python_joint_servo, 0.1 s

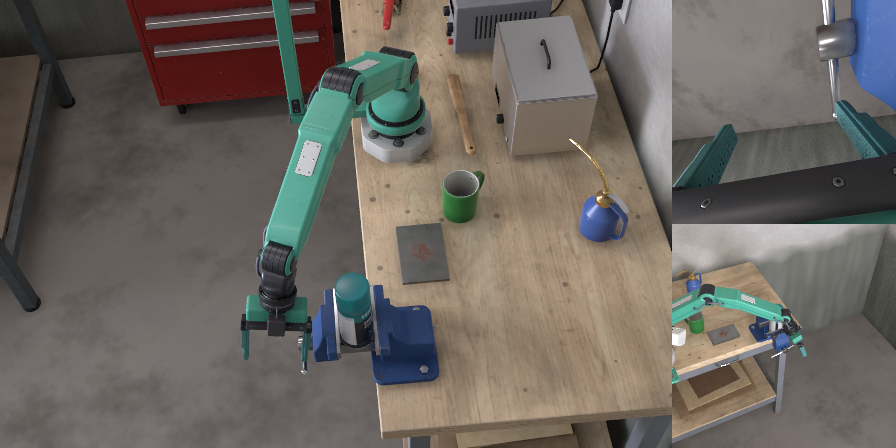R joints 25 50 65 44 -24, 615 -291 98, 33 -16 -93, 5 99 -15, 100. Camera 1437 -114 1564, -61 -2 -80, 6 100 -7
arm.servo_j([0.442, 0.870, 1.127, 0.770, -0.413])
arm.gripper.move(0.100)

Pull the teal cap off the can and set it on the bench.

arm.servo_j([0.451, 0.689, 1.274, 0.777, -0.369])
